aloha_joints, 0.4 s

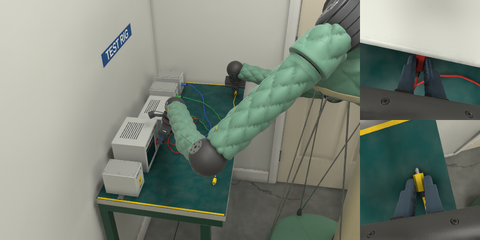R joints -2 10 -1 100 -14 -92 78, 608 -404 798, 9 -40 -91, -98 -22 0, 14. L joints 39 38 -70 95 28 -71 73, 756 201 841, 37 10 -92, 25 -97 0, 14. Torso joints 945. Base. Camera 24 1317 1878, 40 -72 -57, -89 -45 -5
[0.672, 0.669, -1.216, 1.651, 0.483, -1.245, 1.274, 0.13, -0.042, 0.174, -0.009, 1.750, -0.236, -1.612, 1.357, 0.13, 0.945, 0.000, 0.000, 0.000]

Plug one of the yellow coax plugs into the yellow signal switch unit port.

[0.665, 0.671, -1.215, 1.663, 0.456, -1.242, 1.288, 0.00, -0.041, 0.174, -0.009, 1.749, -0.236, -1.612, 1.356, 0.00, 0.945, 0.000, 0.000, 0.000]
